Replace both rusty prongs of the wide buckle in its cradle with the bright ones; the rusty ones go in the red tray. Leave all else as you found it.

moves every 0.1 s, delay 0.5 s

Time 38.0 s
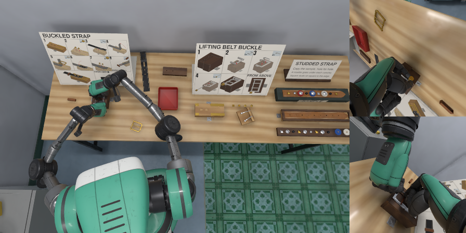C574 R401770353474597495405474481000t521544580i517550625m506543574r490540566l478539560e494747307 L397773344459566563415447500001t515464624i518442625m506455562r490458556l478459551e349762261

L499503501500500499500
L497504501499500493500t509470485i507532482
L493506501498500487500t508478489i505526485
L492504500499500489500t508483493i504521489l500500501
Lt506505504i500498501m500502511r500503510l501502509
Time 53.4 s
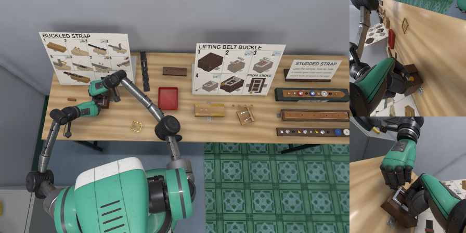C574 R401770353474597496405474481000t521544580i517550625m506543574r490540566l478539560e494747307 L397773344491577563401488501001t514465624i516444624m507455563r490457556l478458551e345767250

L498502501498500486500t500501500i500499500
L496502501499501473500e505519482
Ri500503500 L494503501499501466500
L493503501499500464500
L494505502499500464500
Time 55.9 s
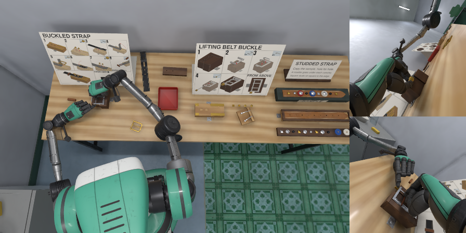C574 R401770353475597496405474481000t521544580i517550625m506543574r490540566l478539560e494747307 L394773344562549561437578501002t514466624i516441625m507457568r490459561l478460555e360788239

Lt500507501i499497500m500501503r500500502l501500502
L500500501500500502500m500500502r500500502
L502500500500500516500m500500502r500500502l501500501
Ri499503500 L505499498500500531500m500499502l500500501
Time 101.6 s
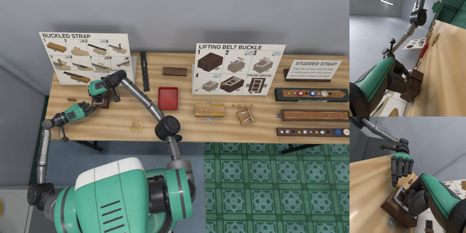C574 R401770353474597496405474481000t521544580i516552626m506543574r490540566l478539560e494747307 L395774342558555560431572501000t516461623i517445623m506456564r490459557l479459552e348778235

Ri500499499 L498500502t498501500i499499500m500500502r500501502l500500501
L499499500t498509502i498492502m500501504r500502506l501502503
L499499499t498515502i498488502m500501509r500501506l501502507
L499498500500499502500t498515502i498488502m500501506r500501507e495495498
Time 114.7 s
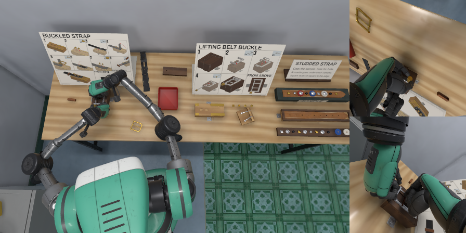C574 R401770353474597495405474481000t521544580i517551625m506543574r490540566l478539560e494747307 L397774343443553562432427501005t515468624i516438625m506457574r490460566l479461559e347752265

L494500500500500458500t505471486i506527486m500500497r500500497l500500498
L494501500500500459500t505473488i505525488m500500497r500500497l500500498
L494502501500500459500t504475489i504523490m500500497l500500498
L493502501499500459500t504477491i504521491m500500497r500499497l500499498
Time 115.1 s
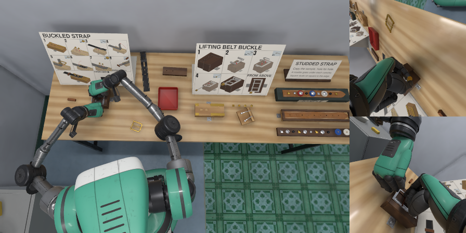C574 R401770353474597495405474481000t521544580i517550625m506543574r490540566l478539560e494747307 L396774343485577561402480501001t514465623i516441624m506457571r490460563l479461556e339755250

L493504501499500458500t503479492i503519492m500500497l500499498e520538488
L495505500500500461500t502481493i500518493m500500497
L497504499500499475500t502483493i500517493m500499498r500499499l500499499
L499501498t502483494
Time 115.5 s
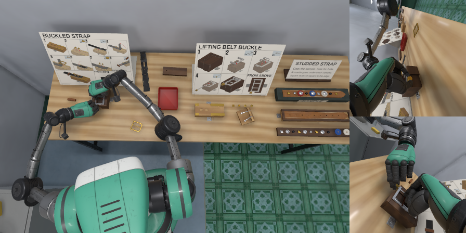C574 R401770353474597495405474481000t521544580i517550625m506543574r490540566l478539560e494747307 L396774343524575561405530501001t515465623i516440624m506456568r490460560l479460554e338763239

L499500498500500498500t503484494m500499499r499499499l500499499
L499500497t503482493i503519492r499499499
hold
Ri500502500 Lt503480493r500498499
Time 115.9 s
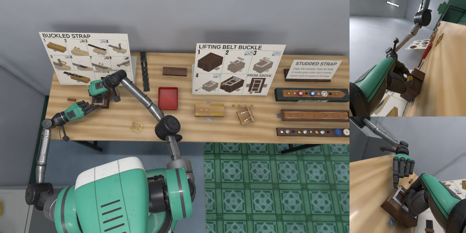C574 R401770353474597495405474481000t521544580i517551625m506543574r490540566l478539560e494747307 L395774343561551561436577501001t515465623i516440625m506456563r490459557l478459552e346777235

Lt504480492i504520492
Lr500499500
L500500498500500503500t503481493i502519493
Ri499503500 L502498495500500515500t503483494i500517493
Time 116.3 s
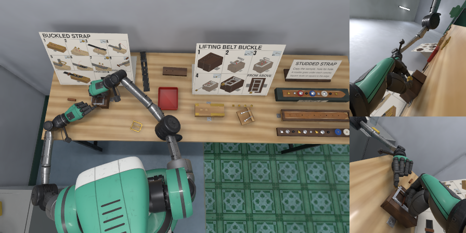C574 R401770353474597495405474481000t521544580i517551625m506543574r490540566l478539560e494747307 L395774342562549561437578501002t515465623i516440624m506455562r490458556l478458551e347778234

L503496491501500529500t503485494i500516493
L504495489501501537500t504485495i502515494
L505496488500501538500t503486495e474453501
L506497488500500538500
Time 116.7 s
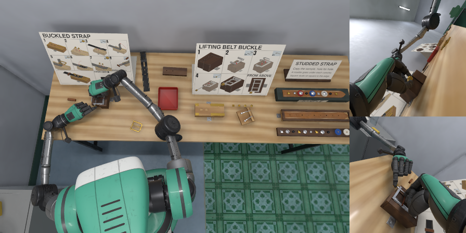C574 R401770353474597495405474481000t521544580i517550625m506543574r490540566l478539560e494747307 L394774342561550561436577501002t516464623i518440625m506455562r490457556l478458551e346777234

L505497488501500535500i501514495
L503498485501500523500
L500499481t502486495
Ri499503500 L499500478
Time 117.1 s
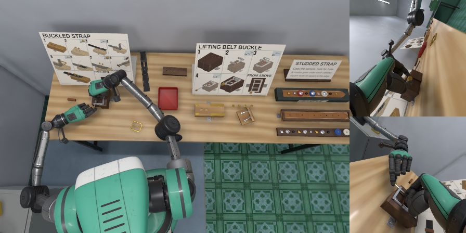C574 R401770353474597495405474481000t521544580i517550625m506543574r490540566l478539560e494747307 L395774339538569561412547502002t516465624i517440624m506455562r490457556l478458551e336762233

L499500478i502513495
L499500479
L499500479
L500500479
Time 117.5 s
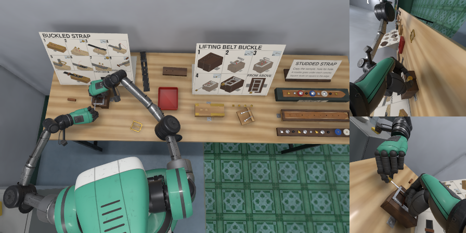C574 R401770353474597495405474481000t521544580i517550625m506543574r490540566l478539560e494747307 L396773332508578562400509502002t515465624i516440624m506455562r490457556l478458551e332752232

R501499501i499504500 L500499480
R501490501 L499497483
R500481500499503501500 L498494488
R500481500496511502500i500501500 L493483493
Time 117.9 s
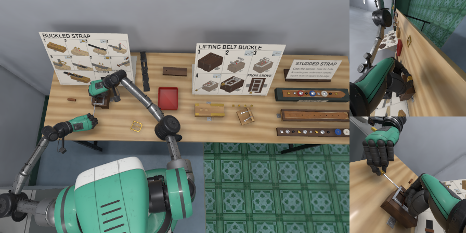C574 R401770353474597495405474481000t521544580i517550625m506543574r490540566l478539560e494747307 L395773323508578562400509502002t515465624i516440624m506455562r490457556l478458551e329743223

R501488501493520503500i500499500 L488474497
R501494502491525504500i500499500 L482470505499502499500
R501497502491526504500e526511500 L477474514499505499500
R501499502491526504500 L471481525500508498500
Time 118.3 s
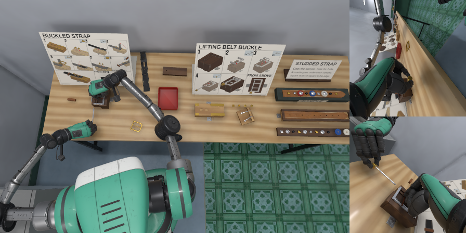C574 R401768354474597495405474482000t521544580i517550625m506543574r490540566l478539560e494746307 L395773316508578562400509502002t516465624i516440624m506455562r490457556l478458551e328728216

R501499502491526504500 L466488533500510498500t501487496e504568542
R501499502491526504500 L465493537499510498500e511560553
R501498502491526503500 L468494538499511498500e515539557
R502498502491526504500 L469494538499511498500
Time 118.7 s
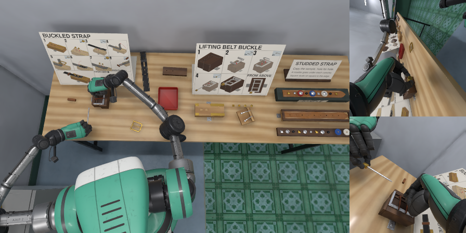C574 R401763354469595494405470512000t521544580i517548625m506543574r490540566l478539560e503750308 L390762316510578561401509504002t516465624i516440624m506455562r490457556l478458551e328726215

R501499502491526504500 L468493538499511499500
R501499502491526504500 L467492538499511499500
R501499502491526503500 L470493536499511499500
R501499501491526503500 L482496523499507499500
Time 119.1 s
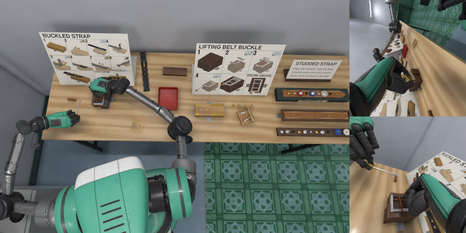C574 R401763355462592495418469549000t521544580i517548625m506543574r490540566l478539560e511752308 L376757329521578559402513517003t516466624i516440624m506455562r490457556l478458551e331749234

R500499501491526504500
R501498500491526504500
R500498500491526503500 Lt500486495
R500499501491526503500
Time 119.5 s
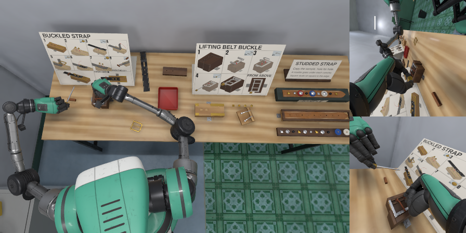C574 R402762356456590498444473578000t521544580i517548625m506543574r490540566l478539560e511754307 L363754344533577554407517533003t516466624i516440624m506455562r490457556l478458551e341749258

R500500502492525503500 L500500501500500501500
R501500501495516502500
R501499500498506500500
hold
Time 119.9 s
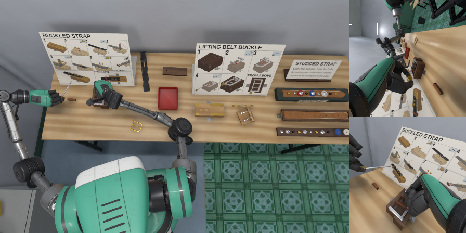C574 R402761357451587504478483596000t521544580i517548625m506543574r490540566l478539560e506756306 L360753348536577552409518537003t516466624i516440624m506455562r490457556l478458551e343747262

hold
hold
hold
L500499499
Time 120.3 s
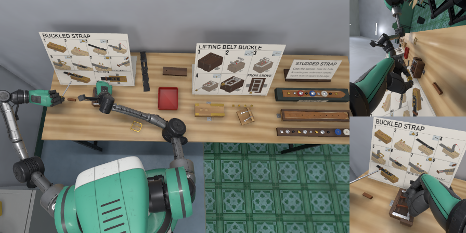C574 R402761358450586510506492600000t521544580i517548625m506543574r490540566l478539560e501756306 L360753348536578552409517537003t516465624i516440624m506455562r490457556l478458551e343747262

hold
L499498499
hold
L500499499
hold
Rt500500502i499503501
Rt499498518i498517504
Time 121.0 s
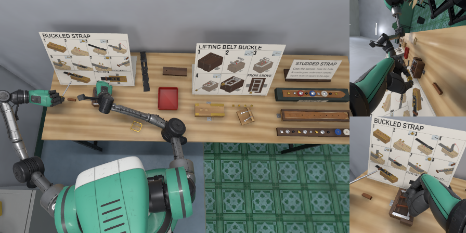C574 R402761358450586509506492600000t521544580i517548625m506543574r490540566l478539560e501756306 L360753348536578552409517537003t516465624i516440624m506455562r490457556l478458551e343747262

Rt497481538i497537503
Rt496458540i499548499l501500500
Rt496449523i500540496
Ri501524495
Rt499482497
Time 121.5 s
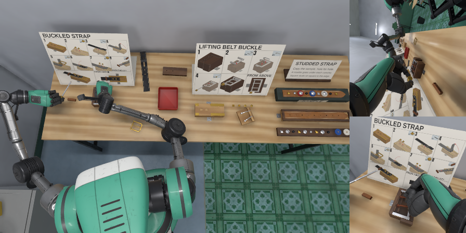C574 R402761358450586509506492600000t520544586i516554626m506543574r490540566l478539560e501756306 L360753348536578552409517537003t516465624i516440624m506455562r490457556l478458551e342747262

hold
hold
hold
Rt500510501i500495501
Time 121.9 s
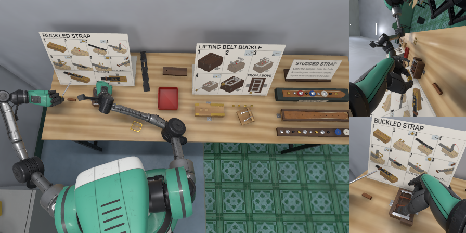C574 R402761358450586509506492600063t516494625i515602625m506543574r490540566l478539560e501756306 L360753348536578552409517537003t516465624i516440624m506455562r490457556l478458551e342747262

Rt500516502i500489501
Rt500517501i500488500
Rt500514500i500492499
Rt500512500i500491500 Lt499486495
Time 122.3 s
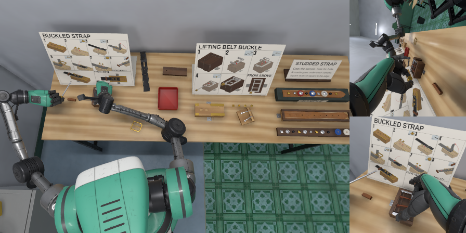C574 R402761358450586509506492600071t515488623i515604624m506543574r490540566l479539560e501756306 L360753348536578552409517537003t516465624i516440624m506455562r490457556l478458551e342747262

Rt499513500i499488500
Rt500512500i500488500
Rt500509500i500489500
Rt500508500i500488500
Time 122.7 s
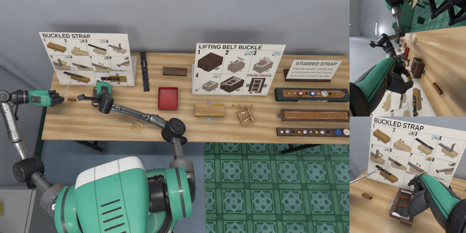C574 R402761358450586509506492600043t515509624i516590625m506543574r490540566l479539560e501756306 L360753348536578552409517537003t516465624i516440624m506455562r490457556l478458551e342747262

Rt500508500i500488500
Rt500509500i500489500 Lt502487495
Rt501509498i501489498m500500499r500500499l500500499
Rt500499500i500498500m500501500l501500500
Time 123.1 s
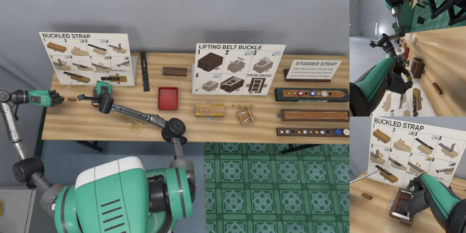C574 R402761358450586509506492600024t515521624i515576625m506543574r490540566l479539560e501756306 L360753348536578552409517537002t514465624i516440624m506455562r490457556l478458551e342747262

Rt499500500i500499500m500500501
Rt501516495i502484494m500500499r500500499l500501499
Rt500500501i500499500m500499500r500500501l500501500
Rt501503499i501497499m500500499r499500500
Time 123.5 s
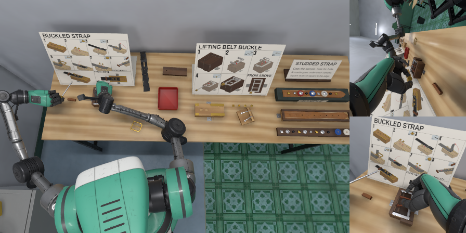C574 R402761358450586509506492600004t516533624i516560625m506543574r491540566l479539559e501756306 L360753348536578552409517537003t514466623i516440624m506455562r490457556l478458551e342747262

Rt500493502i499509503m500500501r500500501l500500501
R500501500
R500502500 Lt503486496
R500504500
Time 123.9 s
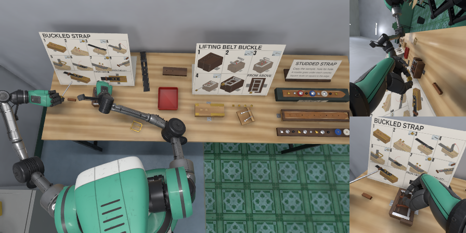C574 R402761358450586509506492600000t515537623i516555624m506543574r490540566l479540559e501756306 L360753348536578552409517537003t514466623i516440624m506455562r490457556l478458551e342747262

R500505500
R500505500e502499500
R500504499
R500503499
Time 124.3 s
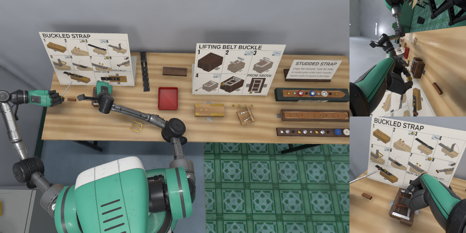C574 R402762358450586509505492600005t515532624i516561625m506543575r491540566l479539560e501756306 L360753348536578552409517537003t515466623i516440624m506455562r490457556l478458551e342747262

hold
R500500500
hold
hold
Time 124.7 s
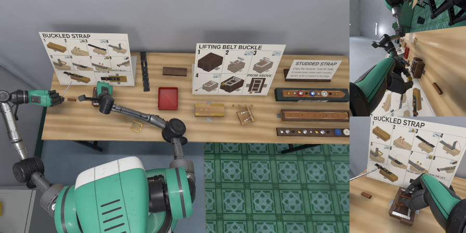C574 R402764358450586510506492600005t515532624i516561625m506543575r491540566l479539560e502756306 L360753348536578552409517537003t515466624i516440624m506455562r490457556l478458551e342746262

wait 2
R501506506500501500500
R501513511500502500500
R501516509500502500500
R501514503
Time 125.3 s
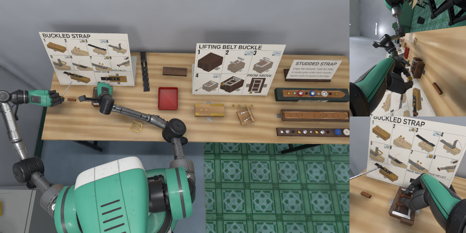C574 R402765358450586509506492600005t515532624i516561625m506543575r491540566l479539560e502757305 L360753348536578552409517537003t515466624i516440624m506455562r490457556l478458551e342746262

R501508500
hold
R500499500
hold
Rt500502500i500497500
